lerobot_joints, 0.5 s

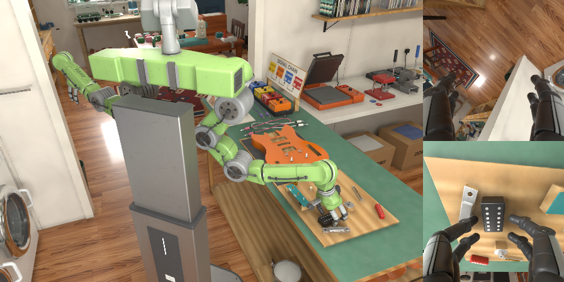R joints 88 -38 69 75 157 113 8, 154 -567 45, 25 -22 -94, 65 76 0, 53, tips 18 -34 146, 18 34 147, -18 34 146, -18 -34 146. L joints 77 37 50 35 163 123 62, 332 791 305, 49 23 -84, -87 19 -45, 126, tips 18 74 147, 18 -74 147, -18 -74 147, -18 74 147. Torso joints 786. Base. Camera -853 -570 966, 76 38 -52, 42 -91 -5
{"right_j1.pos": 88.1, "right_j2.pos": -38.0, "right_j3.pos": 69.0, "right_j4.pos": 74.6, "right_j5.pos": 157.3, "right_j6.pos": 112.7, "right_j7.pos": 8.0, "right_grip.pos": 42, "right_thumb_x.pos": 18.4, "right_thumb_y.pos": -34.1, "right_thumb_z.pos": 146.2, "right_index_x.pos": 18.4, "right_index_y.pos": 34.5, "right_index_z.pos": 146.7, "right_middle_x.pos": -18.4, "right_middle_y.pos": 34.3, "right_middle_z.pos": 146.4, "right_ring_x.pos": -18.4, "right_ring_y.pos": -34.3, "right_ring_z.pos": 146.4, "left_j1.pos": 76.5, "left_j2.pos": 37.1, "left_j3.pos": 50.2, "left_j4.pos": 34.8, "left_j5.pos": 162.8, "left_j6.pos": 122.8, "left_j7.pos": 62.4, "left_grip.pos": 100, "left_thumb_x.pos": 18.4, "left_thumb_y.pos": 74.0, "left_thumb_z.pos": 146.6, "left_index_x.pos": 18.4, "left_index_y.pos": -74.1, "left_index_z.pos": 146.5, "left_middle_x.pos": -18.4, "left_middle_y.pos": -74.1, "left_middle_z.pos": 146.5, "left_ring_x.pos": -18.4, "left_ring_y.pos": 74.1, "left_ring_z.pos": 146.5, "t1.pos": 786.3, "forward.pos": 0.0, "left.pos": 0.0, "turn_left.pos": 0.0}

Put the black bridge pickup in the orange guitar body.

{"right_j1.pos": 88.2, "right_j2.pos": -38.0, "right_j3.pos": 69.0, "right_j4.pos": 74.6, "right_j5.pos": 157.3, "right_j6.pos": 112.7, "right_j7.pos": 8.0, "right_grip.pos": 29, "right_thumb_x.pos": 18.4, "right_thumb_y.pos": -26.3, "right_thumb_z.pos": 146.3, "right_index_x.pos": 18.4, "right_index_y.pos": 25.1, "right_index_z.pos": 146.8, "right_middle_x.pos": -18.4, "right_middle_y.pos": 24.9, "right_middle_z.pos": 146.5, "right_ring_x.pos": -18.4, "right_ring_y.pos": -24.9, "right_ring_z.pos": 146.5, "left_j1.pos": 76.5, "left_j2.pos": 37.0, "left_j3.pos": 50.2, "left_j4.pos": 34.8, "left_j5.pos": 162.8, "left_j6.pos": 122.8, "left_j7.pos": 62.4, "left_grip.pos": 100, "left_thumb_x.pos": 18.4, "left_thumb_y.pos": 74.0, "left_thumb_z.pos": 146.6, "left_index_x.pos": 18.4, "left_index_y.pos": -74.1, "left_index_z.pos": 146.5, "left_middle_x.pos": -18.4, "left_middle_y.pos": -74.1, "left_middle_z.pos": 146.5, "left_ring_x.pos": -18.4, "left_ring_y.pos": 74.1, "left_ring_z.pos": 146.5, "t1.pos": 786.3, "forward.pos": 0.1, "left.pos": 0.1, "turn_left.pos": 0.0}
